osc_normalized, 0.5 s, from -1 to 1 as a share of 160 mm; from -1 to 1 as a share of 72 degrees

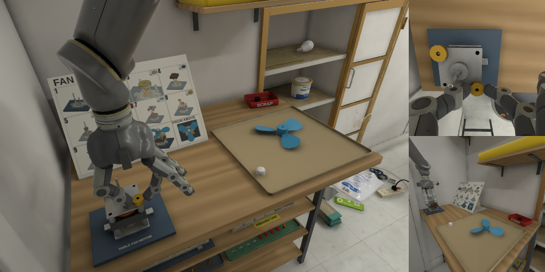R 514 461 113, 0 0 -100, -3 -100 0, 20, tips 0 -22 175, 30 107 171, 0 21 178, -30 103 173. Base. Camera 117 463 488, 78 -32 -55, -41 -91 -5

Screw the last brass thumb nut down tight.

[-0.001, -0.002, -0.003, -0.001, -0.001, 0.404, 0.66, 0.000, -0.103, 0.032, 0.000, -0.025, 0.017, 0.000, 0.151, 0.053, 0.000, 0.011, 0.001, 0.000, 0.000, 0.000]
